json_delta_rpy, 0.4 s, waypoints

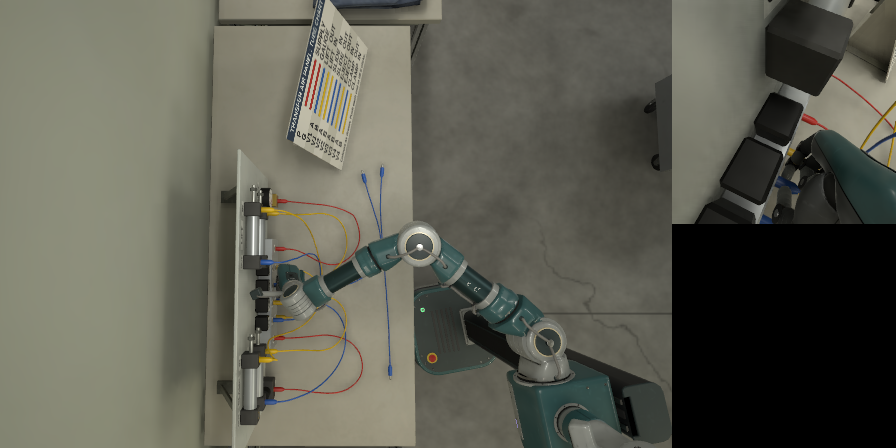R 655 -377 103, 40 32 -86, -15 -90 -40, 0, tips 16 36 105, 18 57 108, 7 45 63, -10 43 56, -21 38 54. Camera 467 -436 1320, -1 -7 -100, -98 18 0

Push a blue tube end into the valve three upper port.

{"arm": {"position": {"x": -1.1, "y": 2.7, "z": 0.0}, "rotation": {"roll": 0.0, "pitch": -0.6, "yaw": 0.0}, "thumb": {"thumb_x": 5.4, "thumb_y": 21.2, "thumb_z": -13.6}, "index": {"index_x": 5.2, "index_y": -20.4, "index_z": -15.1}, "middle": {"middle_x": 0.0, "middle_y": 0.0, "middle_z": -0.1}, "ring": {"ring_x": -0.2, "ring_y": 0.2, "ring_z": -0.6}, "little": {"little_x": 0.8, "little_y": 0.5, "little_z": -0.4}}}
